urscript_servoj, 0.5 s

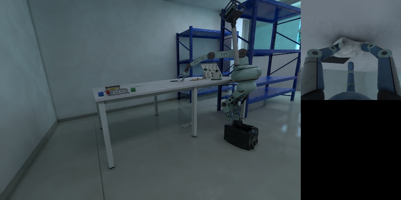R joints -38 75 36 -6 31 -60, 621 520 778, 40 35 -85, -24 93 27, 59, tips 0 -38 146, 32 19 147, -33 19 146. Torso joints 257. Base. Camera -1087 1964 947, 88 -43 -22, -45 -89 -7
servoj([-0.6581, 1.3032, 0.6269, -0.0988, 0.5323, -1.0538])
rq_move(148)
set_thumb([0.000, -0.038, 0.146])
set_index([0.032, 0.019, 0.147])
set_middle([-0.033, 0.019, 0.146])
set_torso([0.257])
set_base([0.000, 0.000, 0.0000])

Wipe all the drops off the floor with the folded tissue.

servoj([-0.6574, 1.3225, 0.6052, -0.0978, 0.5353, -1.0554])
set_index([0.033, 0.019, 0.147])
set_base([0.000, 0.000, 0.0001])
